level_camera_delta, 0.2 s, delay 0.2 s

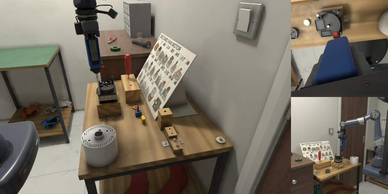R -190 201 658, 0 100 0, 38 0 -92, 42. Base. Camera 468, -1 50 87, 100 1 0

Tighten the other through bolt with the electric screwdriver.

R500492500500500500490 B500500500
